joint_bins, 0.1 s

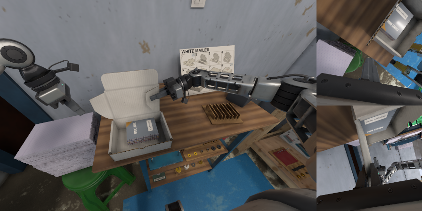R joints 77 51 -88 87 -23 54 -84, 483 -92 1007, -1 95 -30, -100 1 7, 8. L joints 93 50 -84 98 103 -87 -19, 461 186 1009, 0 -25 -97, -92 -38 10, 0. Torso joints 407. Base. Head -15 42. Camera 120 -21 1287, 72 -19 -67, -26 -97 0

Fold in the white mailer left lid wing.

128 128 128 128 128 128 128 11 127 124 131 119 129 127 109 0 128 128 128 128 128 128
